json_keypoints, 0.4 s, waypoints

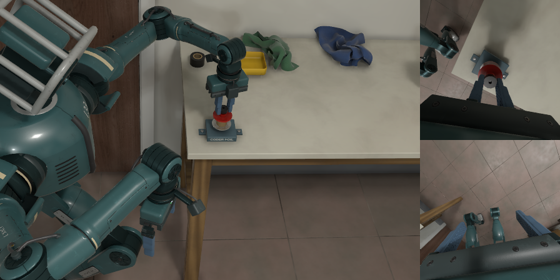R 391 -143 208, 0 0 -100, 0 -100 0, 110. L 383 397 101, -1 1 -100, 76 65 0, 25. Base. Camera 639 -820 1205, -16 69 -71, 95 30 8
{"right": {"points": [391.1, -142.9, 327.8, 391.2, -77.9, 207.8, 391.1, -207.9, 207.8]}, "left": {"points": [384.4, 396.0, 221.0, 400.4, 411.6, 101.0, 365.8, 382.2, 101.1]}, "base": [0.0, 0.0, 0.000]}

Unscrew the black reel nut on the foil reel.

{"right": {"points": [391.3, -143.0, 327.7, 391.3, -78.0, 207.7, 391.2, -208.0, 207.7]}, "left": {"points": [384.5, 395.7, 221.1, 411.7, 398.3, 101.0, 356.4, 395.6, 101.2]}, "base": [-0.2, 0.0, 0.000]}
